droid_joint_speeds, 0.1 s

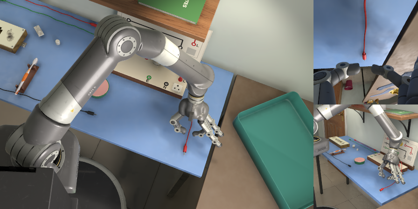R joints 38 54 -29 93 -15 58 32, 239 -514 77, -45 -3 -89, -25 -95 16, 24, tips 0 -25 157, 30 122 159, 0 22 160, -30 122 159. Torso joints 768. Base. Camera -256 -244 1410, 42 -9 -90, 1 -99 11

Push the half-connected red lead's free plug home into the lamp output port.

[0.14, 0.14, 0.06, 0.03, -0.09, -0.08, -0.28, 0.85, 0.000, 0.000, 0.000, 0.000, 0.000, 0.000, 0.000, 0.000, 0.000, 0.000, 0.000, 0.000, 0.000, 0.000, 0.000, 0.00]
